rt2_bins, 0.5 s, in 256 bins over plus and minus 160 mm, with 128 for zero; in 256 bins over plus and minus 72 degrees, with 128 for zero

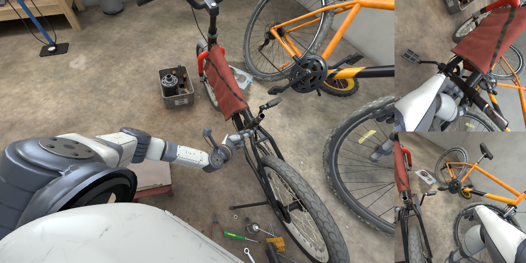R 453 -207 668, 0 0 -100, 100 0 0, 96, tips 15 -12 123, 21 106 124, 4 106 125, -13 107 122, -28 104 102. L 508 32 402, 79 -60 15, -47 -42 78, 8, tips 15 -30 124, 16 -63 125, 7 -43 74, -10 -40 66, -21 -39 59. Camera 99 34 983, 45 26 -85, 51 -86 0

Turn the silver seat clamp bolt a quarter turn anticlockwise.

0 128 128 128 128 128 128 0 128 128 128 128 128 128 128 128 128 128 128 128 128 128 128 138 121 130 128 127 128 233 128 128 128 127 128 128 128 128 128 128 128 128 128 128 128
